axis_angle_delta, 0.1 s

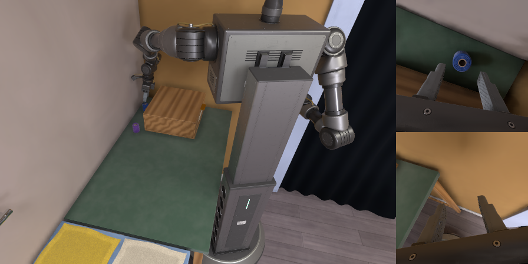R 341 -249 188, 68 13 -72, 20 -98 2, 50. L 589 458 103, 4 17 -98, 98 -21 0, 52. Base. Camera -757 387 969, 74 -16 -65, -16 -99 6

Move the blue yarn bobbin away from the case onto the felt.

right position: 0.0 0.0 0.0
left position: 0.0 0.1 -0.5; rotation: 0.25 -0.96 0.13 0.1
